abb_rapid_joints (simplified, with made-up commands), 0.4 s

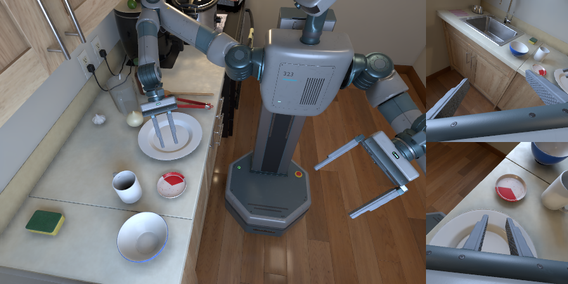R joints 62 124 -73 139 -73 38 -19, 344 -475 74, 52 29 -80, 49 -87 0, 40. L joints 62 33 -29 128 -105 82 41, 573 49 244, 43 -75 -50, -68 -63 36, 128. Torso joints 666. Camera 940 -197 819, -64 -11 -76, -15 99 -2
T_ROB_R: MoveAbsJ [62.0,123.6,-73.4,139.0,-73.5,38.5,-19.4], v10, fine, tool0;
T_ROB_R: g_MoveTo 40.2;
T_ROB_L: MoveAbsJ [62.0,33.0,-29.4,127.7,-104.6,81.7,40.9], v10, fine, tool0;
T_ROB_L: g_MoveTo 128.0;
Set_torso [665.9];

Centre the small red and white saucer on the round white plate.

T_ROB_R: MoveAbsJ [55.5,109.0,-61.3,138.0,-93.3,43.3,11.8], v200, fine, tool0;
T_ROB_R: g_MoveTo 114.6;
